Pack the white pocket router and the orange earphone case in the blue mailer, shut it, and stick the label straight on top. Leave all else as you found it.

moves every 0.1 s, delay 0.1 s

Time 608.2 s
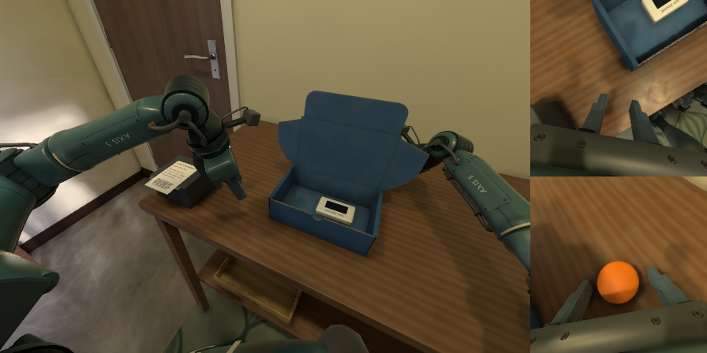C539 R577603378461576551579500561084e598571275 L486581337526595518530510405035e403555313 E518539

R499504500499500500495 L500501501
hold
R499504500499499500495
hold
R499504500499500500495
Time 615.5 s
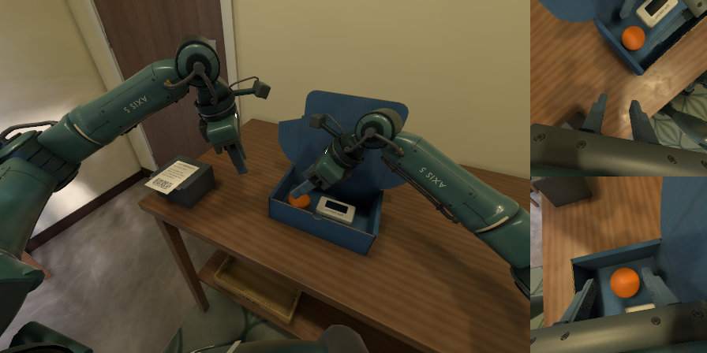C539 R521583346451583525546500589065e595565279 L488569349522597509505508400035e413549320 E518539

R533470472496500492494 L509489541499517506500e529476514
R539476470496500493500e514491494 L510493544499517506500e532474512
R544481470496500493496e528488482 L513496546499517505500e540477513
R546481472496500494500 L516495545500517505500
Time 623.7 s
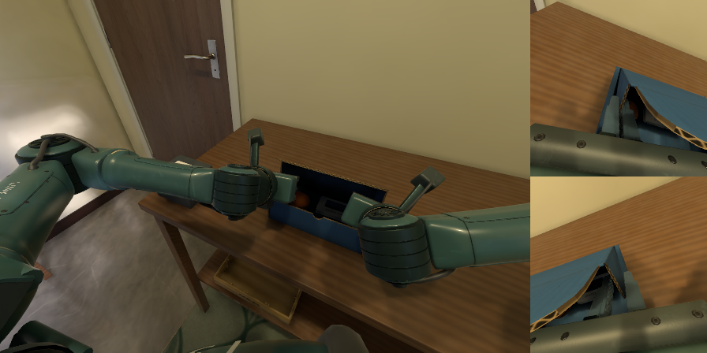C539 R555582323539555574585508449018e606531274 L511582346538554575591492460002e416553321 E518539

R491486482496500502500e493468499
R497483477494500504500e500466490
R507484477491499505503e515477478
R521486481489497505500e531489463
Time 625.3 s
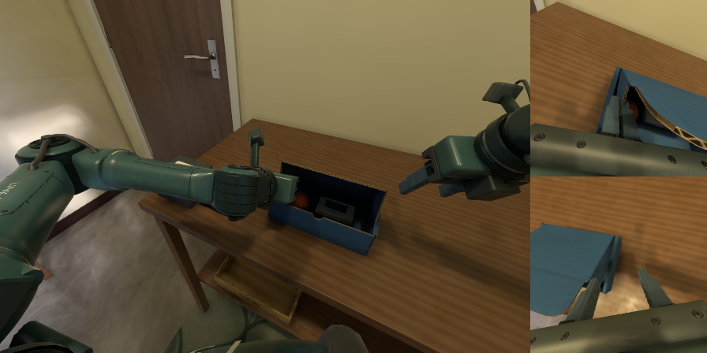C539 R566563319494590544600505503063e625520245 L511582346538554575591492460002e416553321 E518539

R488489519492484502514e487493522
R483490517491483502500e484494526
R478492514491483502511
R476495510491484502500
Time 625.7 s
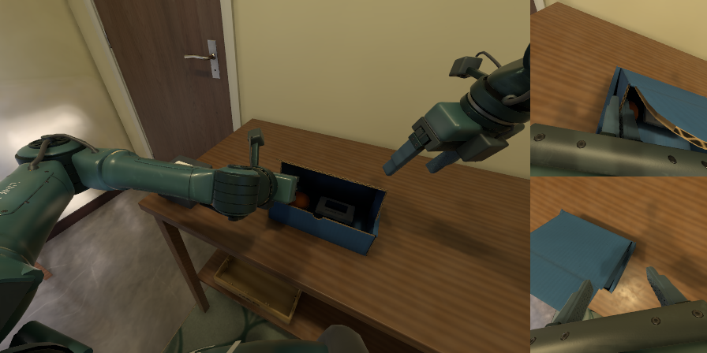C539 R561558327482594529596510526085e618518256 L511582346538554575591492460002e417553321 E518539

R476497506491484502507
R477497504492484502500
R478498502492484502500
R479498500491484502500
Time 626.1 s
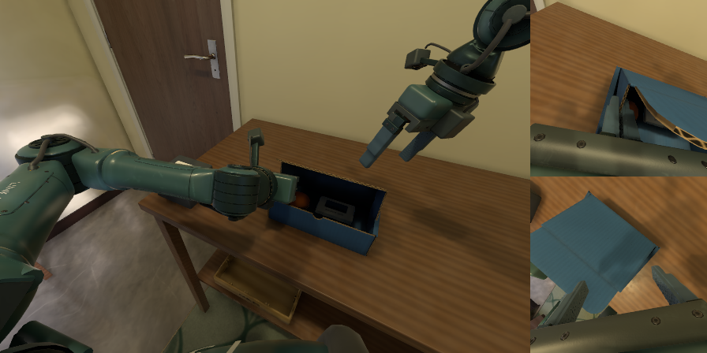C539 R549556329474596509586519548097e610518266 L511582346538554575591492460002e416553321 E518539

R481498499491484502500
R482499498491484502500
R483499498491484502500
R484500498491484502500
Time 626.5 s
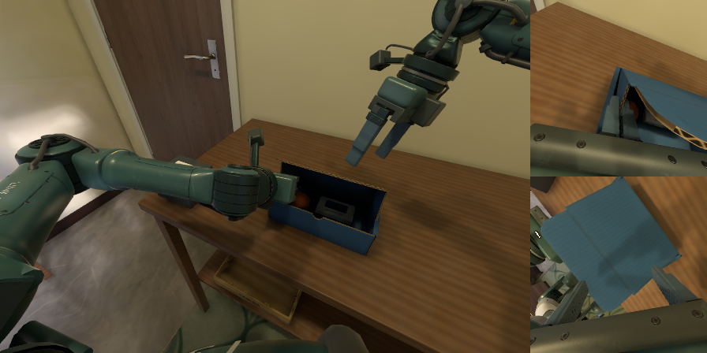C539 R542556328472596491573527562097e601519275 L511582346538554575591492460002e416553321 E518539

R486501497491484502500
R488502496491484502500
R489502496492484502500
R491503495492485502500
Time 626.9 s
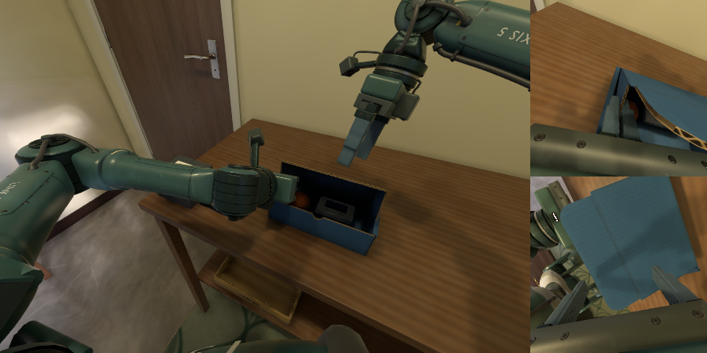C539 R537556327473592472556539573097e591521282 L511582346538554575591492460002e416553321 E518539

R493505495492486502500e481500509
R495509495494490501500e487498506
R496513495496494501500e495500502
R497516494e503504500
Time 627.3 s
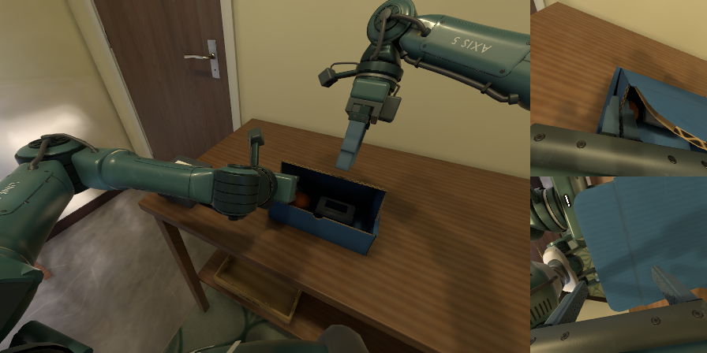C539 R534559325478588458541547578097e586522284 L511582346538554575591492460002e417553321 E518539

R497517494499499500500e505508500
R499511496
hold
hold
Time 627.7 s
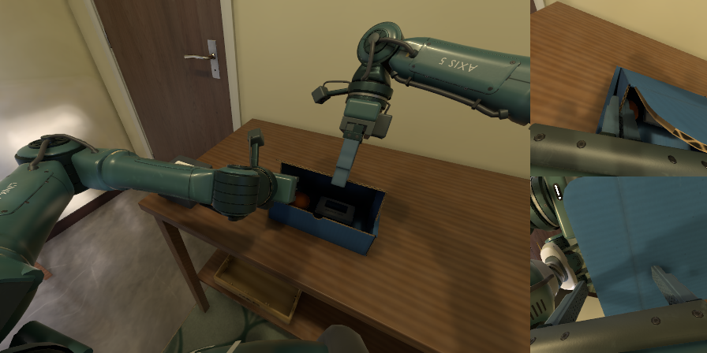C539 R533564323478587457540548578096e588524284 L511582346538554575591492460002e416553321 E518539

L500500501499500500516
hold
hold
hold
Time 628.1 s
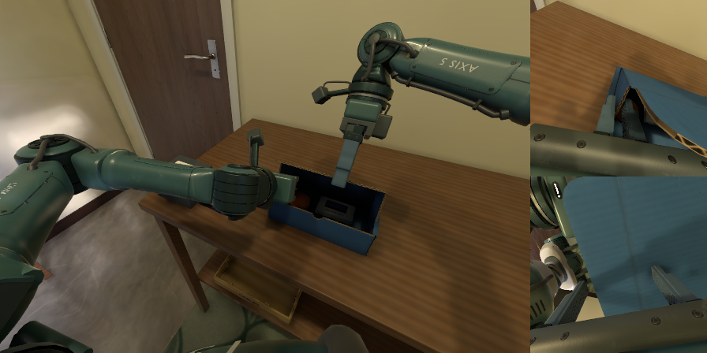C539 R533564323478588457540548578097e588524284 L511582347538555575591492460018e416553321 E518539

L500498498
L495492490498500501500
L490486483496500502500
L482483487493500503500
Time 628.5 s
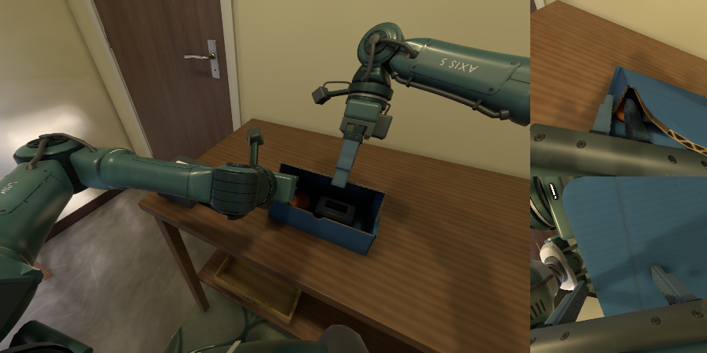C539 R533564323478587457540548578097e588524284 L509580344537557574591492460018e415551320 E518539

L475484497490500504506
L469486511488501505500
L470487522485503504517
L483488531483505502500
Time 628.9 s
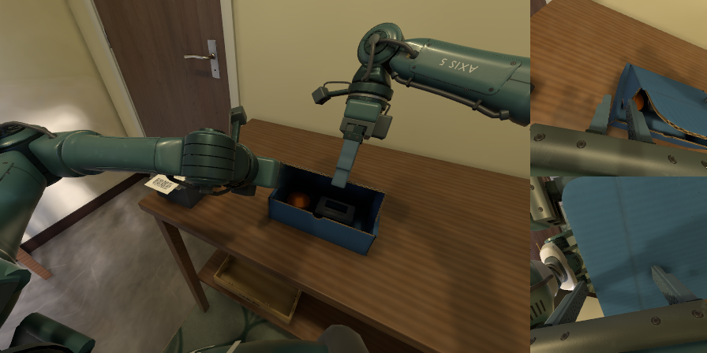C539 R533564323478587457540548578097e588524284 L498574345534569564591492460028e404544315 E518539

L500491535483506500513e502489502
L514495536483506499500
L520499534483506500510
L524501531482507500500
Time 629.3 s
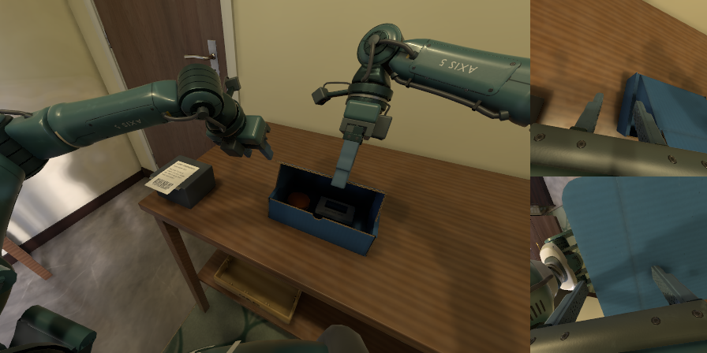C539 R533565323478587457540548578097e588524284 L499571359538583541588481456050e409542318 E518539

L526503528482507499510
L530504524483506499500
L533506520483506499512
L539507515483506499500
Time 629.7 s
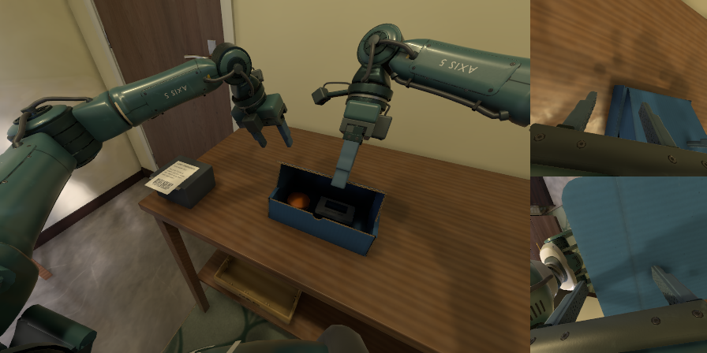C539 R533565323478587457540548578097e588524284 L511572370541590513583468454069e429542326 E518539

L544509508484505499500
L548512497486504500500
L547516489488504500500
L537522486491503500500
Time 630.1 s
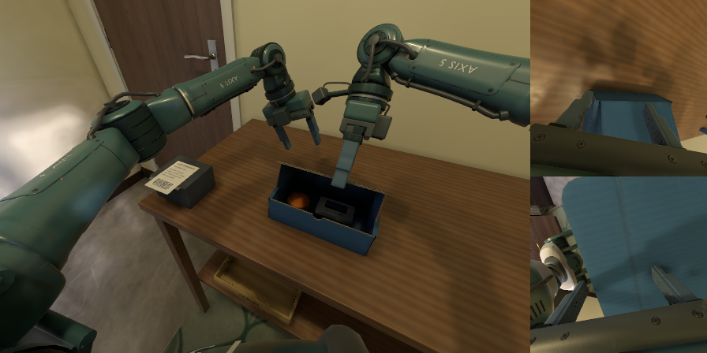C539 R533565323478587457540548578097e588524284 L531576371542590488579457456076e456542327 E518539

L525526487493502500500
L516528490496501499500
L513528492
L510527492
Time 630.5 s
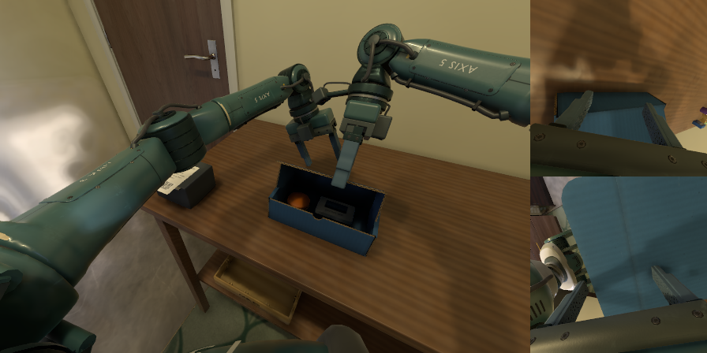C539 R533565323478587457540548578097e588524284 L541587366542588479577453458076e463547326 E518539

L508524491
L503517490
L499509490
L498503493
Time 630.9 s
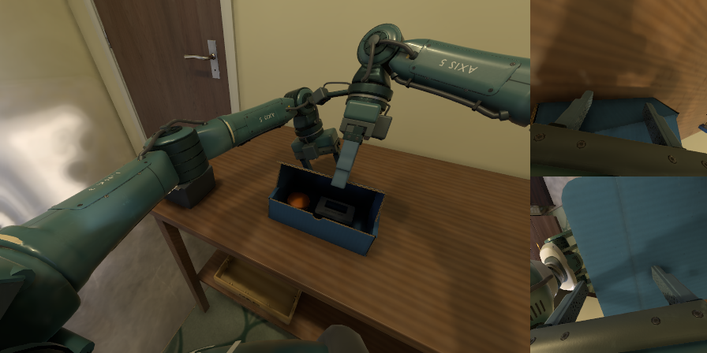C539 R533565323478587457540549578097e588524284 L544596362542588479577453458076e461552326 E518539

hold
hold
hold
R501504503 L501500498
R503507505
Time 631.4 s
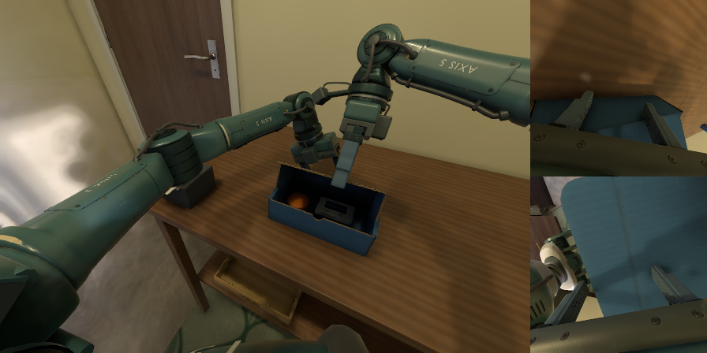C539 R533565323478587457540549578097e587524284 L543597361542588479577453458076e460552326 E518539

R503508505 L501500498
R503507505502500499500
R502507504503500499500
R503508505504501498500
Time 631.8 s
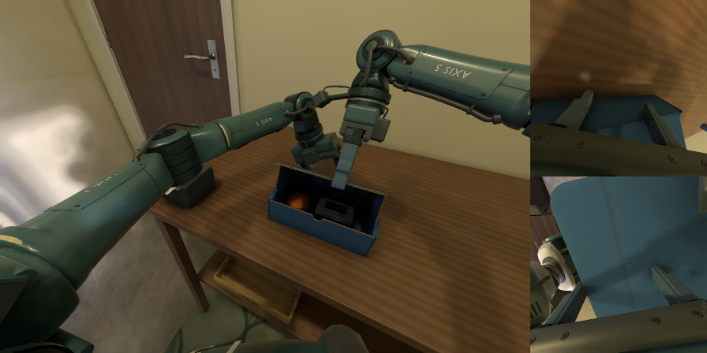C539 R534567325479588458540547579098e587525285 L543597360543588480577453458076e460553326 E518539

R503510505509501495500
R503513504514501492500
R503514504517501491507
R503514506517501491500
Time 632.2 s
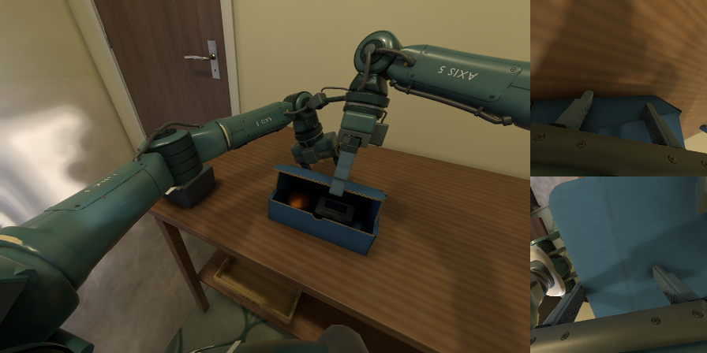C539 R534570324485594469542534584100e591522283 L543596361543588480578453458076e460552326 E518539

R503514507518502491500 L501501497499501501500
R504514507518502491500 L501501496
R504513507518502491500
R504512507517501491490
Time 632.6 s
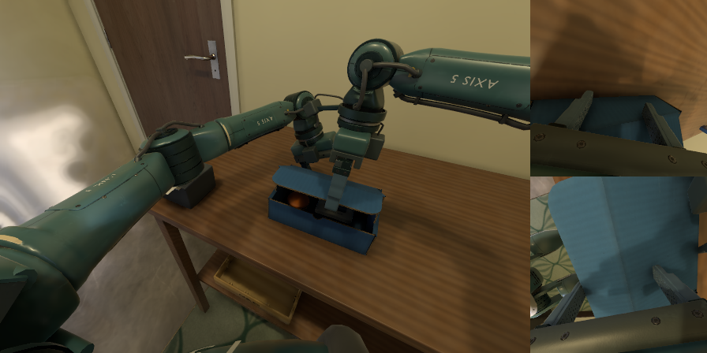C539 R534574324496600493544508589100e594518279 L543596361542588480578453459076e461552326 E518539

R504510507517501491500
R504509507517501491487
R503508505515501492500e498488496
R503508504514501493490
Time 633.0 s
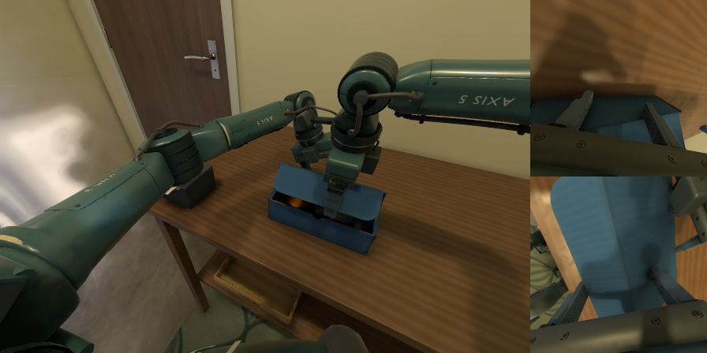C539 R535576326509598519544479587088e594513277 L543596361542588480578453458076e461552326 E518539

R503507505515501493500
R502506504515501492490
R502505504514501492500
R502504503512500493500 L500501499
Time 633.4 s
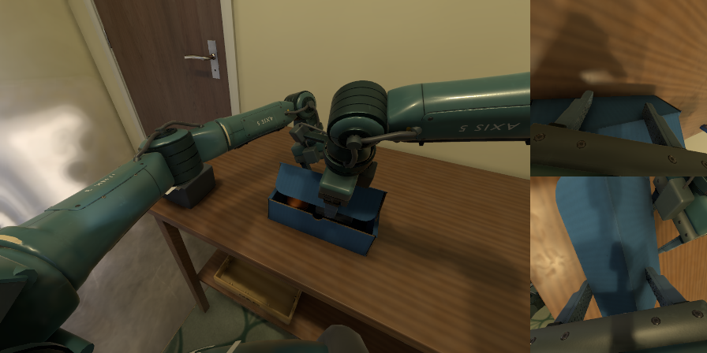C539 R536578328521589540540455579076e591509277 L544596360542588479578453458076e461552326 E518539

R501502501505500497503
R500501499
hold
R500500500500500500497 L500500500
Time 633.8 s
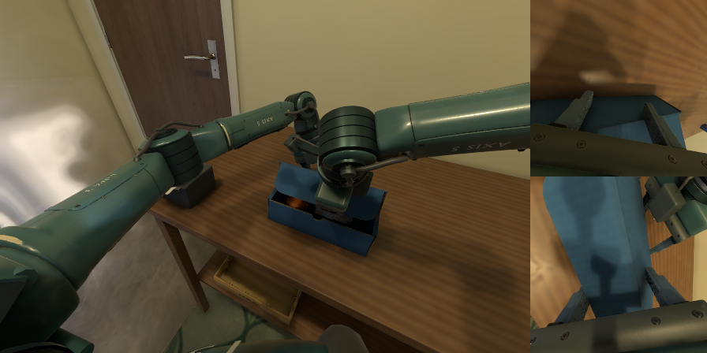C539 R536579328524585547538447576079e590509277 L544596360542588479578453458076e461552326 E518539

hold
R500500499498500501506
R498499496492500504500
R497498495487500507512
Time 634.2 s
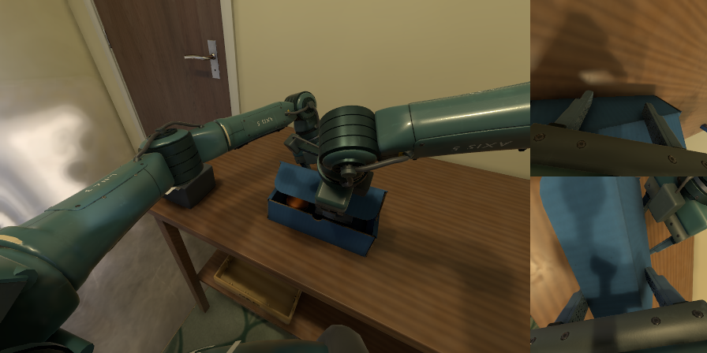C539 R536579328523586545539450577084e591509277 L544596360542588479578453458076e461552326 E518539

R496497494486500508500
R497497494486500508506
R497496495486500508500
R498495496485500508505
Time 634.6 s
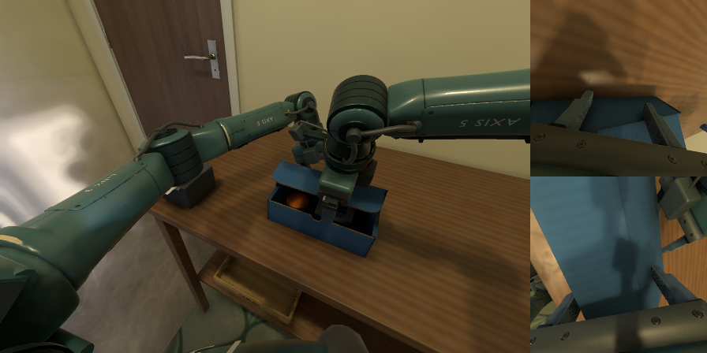C539 R534577325513596526543471585098e594512277 L544596360542588479578453458076e461552326 E518539

R498495496485500507500
R498494496486500507504
R498493497486500508500
R499493498486500508500
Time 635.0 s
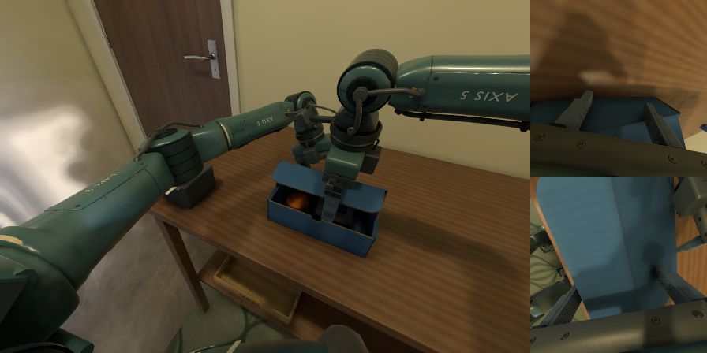C539 R533574324503600505545494589108e594516278 L544596360542588479578453458076e461552326 E518539

R500493499486500507500
R500493499486500507500
R501493500485500507500
R501495501488500506500
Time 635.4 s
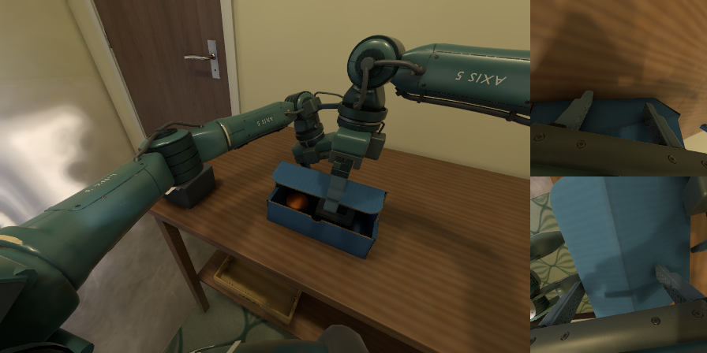C539 R533571323492598484545518588107e592520281 L544596360542588479578453458076e461552326 E518539

R500498501494500504500
hold
hold
R500499503495501502500 L499500498
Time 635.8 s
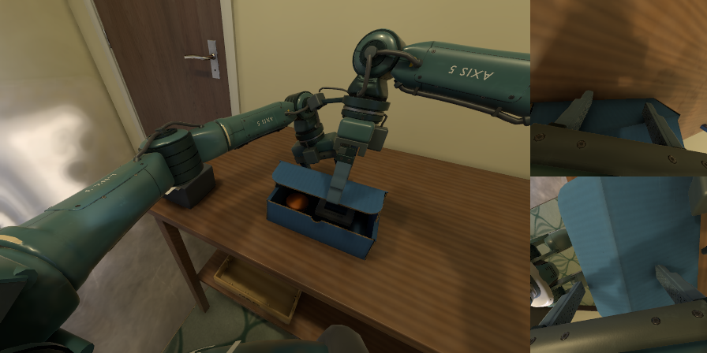C539 R533570324487596476544527586108e592521281 L544596360542588479578453458076e461552326 E518539

R500497505492501504491 L497500496500501500500
R501501505497501501500 L497501497
R501505504506500497487
R501508502512500494500
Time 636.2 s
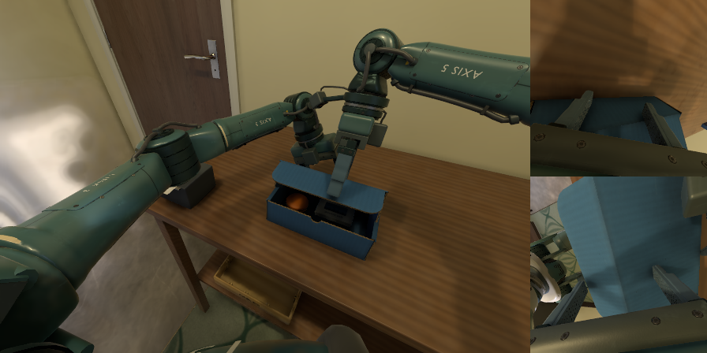C539 R534569326485595472544532584094e590522282 L543597359542588479577453457076e459553326 E518539

R501509501514500492493
R501510501515500492500e506486492
R501510502515500492492e505488493
R501509503515500492500e504490494
